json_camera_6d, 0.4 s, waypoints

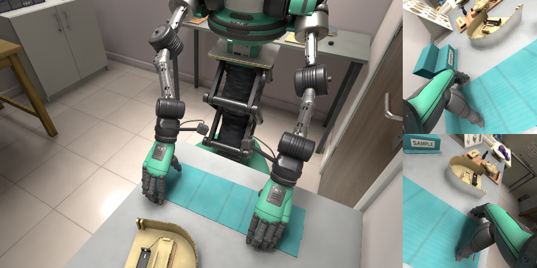R -92 145 707, 10 71 70, -42 67 -61, 96, tips 15 -12 123, 21 106 124, 4 106 125, -13 107 122, -28 104 102. L 146 221 628, -2 66 75, 43 -67 60, 96, tips 15 12 123, 21 -106 124, 4 -106 125, -12 -107 122, -28 -104 102. Base. Camera 1405, 1 -74 -67
{"right": {"position": [-0.092, 0.145, 0.707], "rotation": [0.903, 0.232, -0.363, -0.419, 0.669, -0.614], "gripper": 0.096, "thumb": [0.015, -0.012, 0.123], "index": [0.021, 0.106, 0.124], "middle": [0.004, 0.106, 0.125], "ring": [-0.013, 0.107, 0.122], "little": [-0.028, 0.104, 0.102]}, "left": {"position": [0.146, 0.221, 0.628], "rotation": [-0.902, -0.338, 0.269, 0.431, -0.671, 0.603], "gripper": 0.096, "thumb": [0.015, 0.012, 0.123], "index": [0.021, -0.106, 0.124], "middle": [0.004, -0.106, 0.125], "ring": [-0.012, -0.107, 0.122], "little": [-0.028, -0.104, 0.102]}, "base": [0.000, 0.000, 0.000]}

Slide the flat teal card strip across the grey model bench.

{"right": {"position": [-0.091, 0.144, 0.709], "rotation": [0.902, 0.233, -0.363, -0.419, 0.670, -0.613], "gripper": 0.096, "thumb": [0.015, -0.012, 0.123], "index": [0.021, 0.106, 0.124], "middle": [0.004, 0.106, 0.125], "ring": [-0.013, 0.107, 0.122], "little": [-0.028, 0.104, 0.102]}, "left": {"position": [0.149, 0.222, 0.633], "rotation": [-0.902, -0.339, 0.268, 0.432, -0.680, 0.593], "gripper": 0.096, "thumb": [0.015, 0.012, 0.123], "index": [0.021, -0.106, 0.124], "middle": [0.004, -0.107, 0.126], "ring": [-0.012, -0.107, 0.122], "little": [-0.028, -0.104, 0.102]}, "base": [0.000, 0.000, 0.000]}
